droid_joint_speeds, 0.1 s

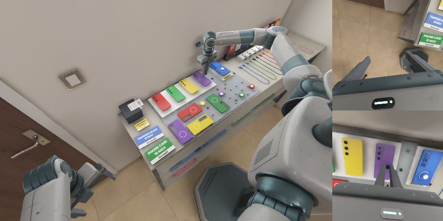R joints 86 64 -90 96 -92 87 -128, 592 -458 79, -1 0 -100, -34 -94 0, 14. L joints -29 126 22 101 119 -74 23, 542 481 253, 0 0 -100, 0 -100 0, 128. Torso joints 722. Base. Camera 270 375 866, 38 -43 -82, -81 -59 -6

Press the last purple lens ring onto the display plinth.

[-0.07, -0.14, 0.00, -0.11, -0.04, -0.06, 0.03, 0.95, 0.02, 0.00, 0.00, 0.02, 0.00, 0.00, 0.01, 0.00, 0.000, 0.000, 0.000, 0.00]
